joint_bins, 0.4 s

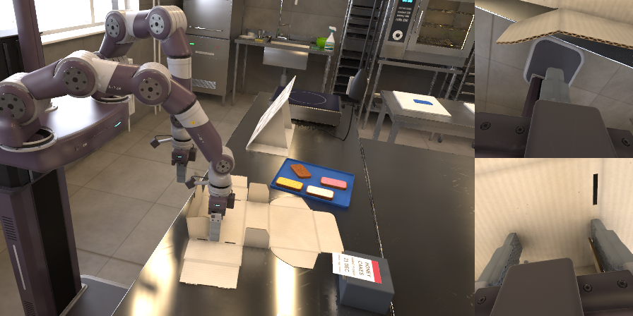R joints -20 64 18 63 -1 35 10, 520 -29 16, 0 -1 -100, 18 -98 1, 94. L joints -15 30 37 107 -2 6 27, 350 113 66, 0 0 -100, 18 -98 -1, 0. Torso joints 823. Base. Camera 725 -863 691, -17 87 -46, 97 24 9

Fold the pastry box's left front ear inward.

128 133 127 124 127 129 129 255 129 148 135 112 123 117 133 1 128 128 128 128
